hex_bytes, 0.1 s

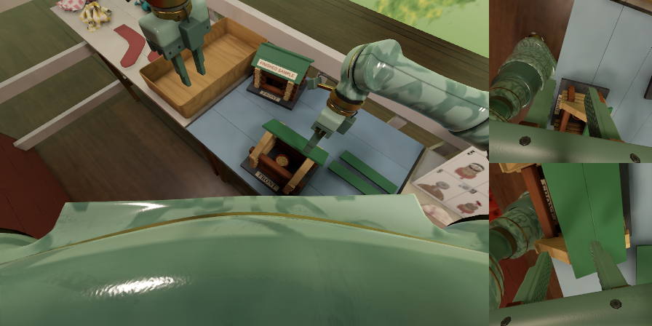R 191 420 235, -19 95 -24, 62 30 72, 48. L -116 277 335, 0 100 0, 63 0 78, 36. Base. Camera 1466, 0 92 39, 100 0 0

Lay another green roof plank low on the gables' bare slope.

7F87FE7E371E80481590A800800800800800800AC3800800800
